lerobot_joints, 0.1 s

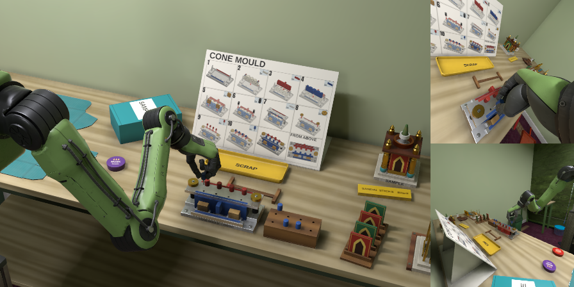R joints 7 31 124 -106 54, 450 -352 127, 2 -2 -100, 63 -78 3, 7, tips 15 36 124, 24 57 126, 6 57 126, -10 41 60. Torso joints 719. Base. Camera -752 -995 1180, 73 37 -57, 46 -89 1
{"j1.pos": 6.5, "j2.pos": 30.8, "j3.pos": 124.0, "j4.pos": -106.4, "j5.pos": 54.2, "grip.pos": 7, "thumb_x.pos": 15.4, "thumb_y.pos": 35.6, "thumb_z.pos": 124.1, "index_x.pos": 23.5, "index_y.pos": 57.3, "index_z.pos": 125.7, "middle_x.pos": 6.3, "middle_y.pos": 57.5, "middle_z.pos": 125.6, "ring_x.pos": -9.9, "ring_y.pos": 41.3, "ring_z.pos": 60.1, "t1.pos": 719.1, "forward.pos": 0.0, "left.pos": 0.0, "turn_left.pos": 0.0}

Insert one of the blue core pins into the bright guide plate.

{"j1.pos": 6.2, "j2.pos": 30.8, "j3.pos": 123.1, "j4.pos": -106.2, "j5.pos": 55.9, "grip.pos": 0, "thumb_x.pos": 15.1, "thumb_y.pos": 40.6, "thumb_z.pos": 123.3, "index_x.pos": 23.8, "index_y.pos": 55.0, "index_z.pos": 125.5, "middle_x.pos": 6.2, "middle_y.pos": 55.1, "middle_z.pos": 124.6, "ring_x.pos": -9.8, "ring_y.pos": 41.3, "ring_z.pos": 60.0, "t1.pos": 719.2, "forward.pos": 0.0, "left.pos": 0.0, "turn_left.pos": 0.0}
